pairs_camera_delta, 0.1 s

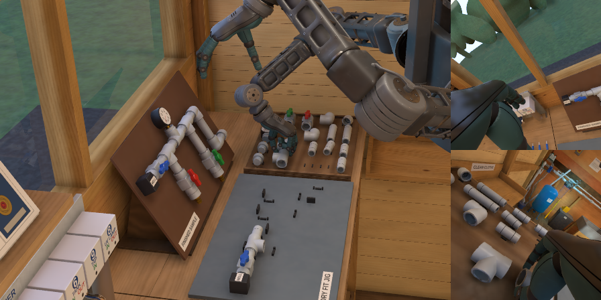R 184 7 2212, 4 88 47, 97 7 -22, 16, tips 15 24 124, 16 68 125, 6 43 69, -10 40 61. L 11 -176 1494, 5 88 47, 99 -9 6, 96, tips 15 12 123, 21 -106 124, 4 -106 125, -13 -107 122. Base. Camera 1107, -5 -88 -47

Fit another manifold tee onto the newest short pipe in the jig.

R: position x=-2 y=-26 z=-17 rotation rx=+0.0 ry=+0.0 rz=-0.1 grip=-15 thumb thumb_x=+1 thumb_y=+14 thumb_z=-4 index index_x=+2 index_y=-14 index_z=-4 middle middle_x=+0 middle_y=+0 middle_z=-2 ring ring_x=+0 ring_y=+0 ring_z=-2 | L: position x=+0 y=+0 z=+0 | base forward=+0 left=+0 turn_left=+0.0
